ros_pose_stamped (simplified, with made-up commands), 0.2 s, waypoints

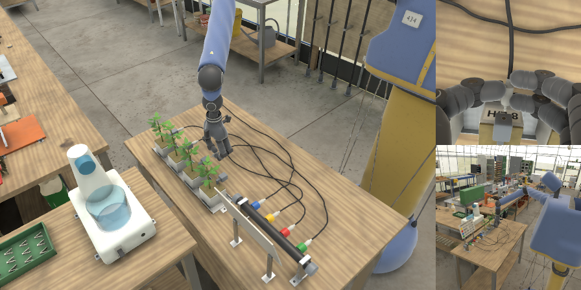R 788 -360 932, 2 0 -100, -10 100 0, 3, tips 0 -14 158, 15 11 159, -15 12 160. Base. Camera 1276 453 1849, -38 -63 -67, -81 58 -8
pose: {position: {x: 0.7877, y: -0.3605, z: 0.9316}, orientation: {x: -0.049, y: 0.999, z: 0.001, w: 0.011}}
gripper: {position: 0.0034}
thumb: {thumb_x: 0.0000, thumb_y: -0.0143, thumb_z: 0.1577}
index: {index_x: 0.0152, index_y: 0.0108, index_z: 0.1592}
middle: {middle_x: -0.0152, middle_y: 0.0122, middle_z: 0.1596}
base: {forward: 0.0000, left: 0.0000, turn_left: 0.000}

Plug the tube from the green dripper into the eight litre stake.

pose: {position: {x: 0.7913, y: -0.3604, z: 0.9319}, orientation: {x: -0.050, y: 0.999, z: 0.001, w: -0.001}}
gripper: {position: 0.0004}
thumb: {thumb_x: 0.0000, thumb_y: -0.0043, thumb_z: 0.1518}
index: {index_x: 0.0152, index_y: 0.0025, index_z: 0.1548}
middle: {middle_x: -0.0152, middle_y: 0.0039, middle_z: 0.1555}
base: {forward: 0.0001, left: 0.0000, turn_left: 0.000}
